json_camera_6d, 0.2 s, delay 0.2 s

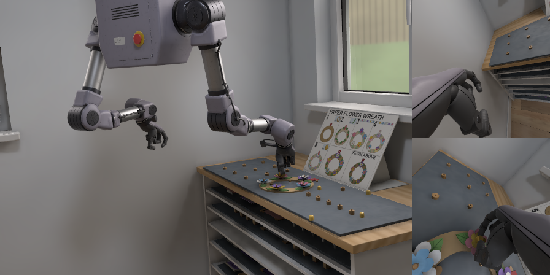R 308 150 1986, 8 98 16, 15 -17 97, 2, tips 15 33 108, 22 56 110, 5 45 63, -12 43 56, -28 40 50. L -211 50 2118, 7 98 16, -49 17 -86, 23, tips 15 -20 108, 23 -73 109, 5 -43 74, -11 -40 66, -27 -37 59. Base. Camera 519, -7 -98 -16
{"right": {"position": [0.308, 0.150, 1.986], "rotation": [-0.986, 0.051, 0.159, 0.149, -0.166, 0.975], "gripper": 0.002, "thumb": [0.015, 0.033, 0.108], "index": [0.022, 0.056, 0.110], "middle": [0.005, 0.045, 0.063], "ring": [-0.012, 0.043, 0.056], "little": [-0.028, 0.040, 0.050]}, "left": {"position": [-0.211, 0.050, 2.118], "rotation": [0.871, 0.016, -0.491, -0.486, 0.172, -0.857], "gripper": 0.023, "thumb": [0.015, -0.020, 0.108], "index": [0.023, -0.073, 0.109], "middle": [0.005, -0.043, 0.074], "ring": [-0.011, -0.040, 0.066], "little": [-0.027, -0.037, 0.059]}, "base": [0.000, 0.000, 0.000]}

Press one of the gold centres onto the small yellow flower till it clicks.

{"right": {"position": [0.308, 0.151, 1.986], "rotation": [-0.986, 0.051, 0.159, 0.149, -0.166, 0.975], "gripper": 0.006, "thumb": [0.015, 0.030, 0.108], "index": [0.022, 0.059, 0.110], "middle": [0.005, 0.045, 0.063], "ring": [-0.012, 0.043, 0.056], "little": [-0.028, 0.040, 0.050]}, "left": {"position": [-0.211, 0.050, 2.118], "rotation": [0.871, 0.016, -0.491, -0.486, 0.172, -0.857], "gripper": 0.023, "thumb": [0.015, -0.020, 0.108], "index": [0.023, -0.073, 0.109], "middle": [0.005, -0.043, 0.074], "ring": [-0.011, -0.040, 0.065], "little": [-0.027, -0.037, 0.059]}, "base": [0.000, 0.000, 0.000]}
